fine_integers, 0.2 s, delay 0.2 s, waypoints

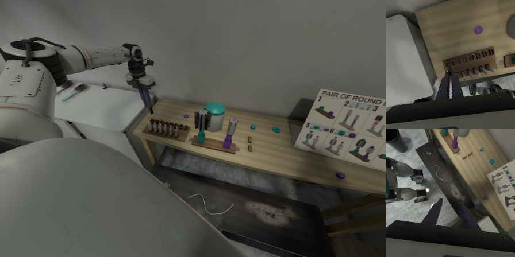R 443 -263 329, 9 28 -96, 95 -32 0, 51. L 453 609 148, 1 0 -100, 26 -97 0, 6. Base. Head 38 46. Camera 134 50 577, 55 43 -72, 61 -79 0
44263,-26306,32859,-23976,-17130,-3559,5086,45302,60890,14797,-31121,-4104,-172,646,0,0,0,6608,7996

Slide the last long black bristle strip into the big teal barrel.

44207,-26392,32825,-23953,-17184,-3533,5086,47568,53002,20396,-30768,6461,1,46,-1,0,1,6585,8000
